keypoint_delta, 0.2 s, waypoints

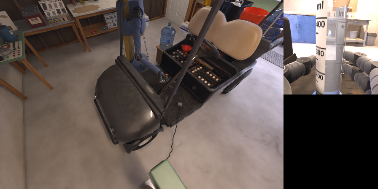R 484 1342 1102, 52 1 -85, -85 0 -52, 50, tips 0 -39 176, 15 34 178, -15 34 178. Base. Camera 1822, 0 81 59, 100 0 0

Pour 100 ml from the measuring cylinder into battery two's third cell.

R501469500487498493512498508t500527492i500476493m500476493 B500500500
